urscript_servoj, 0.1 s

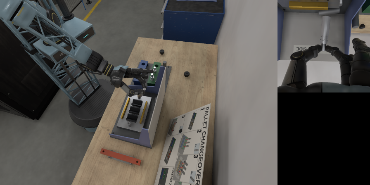R joints 43 39 42 132 -14 -33 -114, 747 26 200, 79 29 -53, -33 94 2, 8, tips 0 -18 174, 30 98 175, 0 13 176, -30 103 173. Torso joints 559. Camera 1067 -305 849, -41 38 -83, 79 61 -11
servoj([0.7471, 0.6866, 0.7337, 2.3053, -0.2385, -0.5781, -1.9812])
rq_move(242)
set_thumb([0.000, -0.018, 0.174])
set_index([0.030, 0.098, 0.175])
set_middle([0.000, 0.013, 0.176])
set_ring([-0.030, 0.103, 0.173])
set_torso([0.559])

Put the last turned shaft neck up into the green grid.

servoj([0.5993, 0.6546, 0.7173, 2.3727, -0.0438, -0.7285, -2.0213])
rq_move(255)
set_thumb([0.000, 0.002, 0.165])
set_index([0.030, 0.097, 0.176])
set_middle([0.000, -0.016, 0.160])
set_ring([-0.030, 0.108, 0.170])
